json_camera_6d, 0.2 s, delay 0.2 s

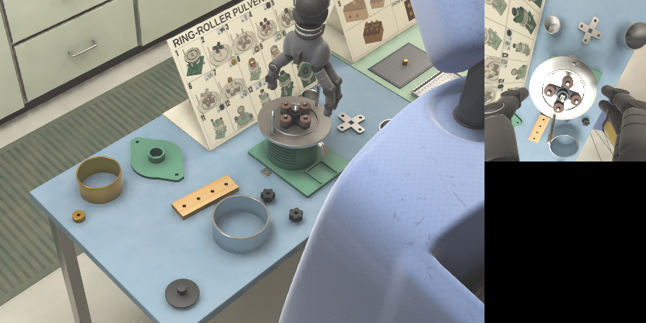R 141 -159 1798, -2 70 72, 86 38 -35, 132, tips 0 -79 177, 15 75 178, -15 76 178. Base. Camera 1360, 1 -70 -71
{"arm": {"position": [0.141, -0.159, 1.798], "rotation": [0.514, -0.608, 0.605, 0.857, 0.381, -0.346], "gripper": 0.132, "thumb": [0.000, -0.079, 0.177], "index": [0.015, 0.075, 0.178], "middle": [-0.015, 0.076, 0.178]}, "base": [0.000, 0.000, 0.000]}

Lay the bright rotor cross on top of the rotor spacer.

{"arm": {"position": [0.186, -0.170, 1.827], "rotation": [0.731, -0.478, 0.487, 0.682, 0.533, -0.500], "gripper": 0.104, "thumb": [0.000, -0.067, 0.176], "index": [0.015, 0.055, 0.178], "middle": [-0.015, 0.057, 0.178]}, "base": [0.000, 0.000, 0.000]}
